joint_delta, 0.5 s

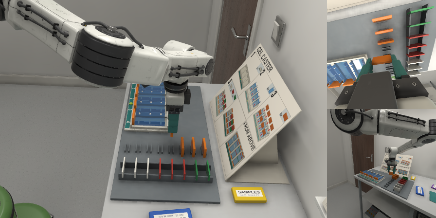R joints 51 88 -111 104 -98 70 -125, 743 -2 107, 0 -1 -100, -1 -100 1, 55. Torso joints 557. Base. Camera 686 -802 707, 3 82 -57, 100 0 5

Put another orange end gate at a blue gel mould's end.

R321483534474495546654494 T499 B500500500
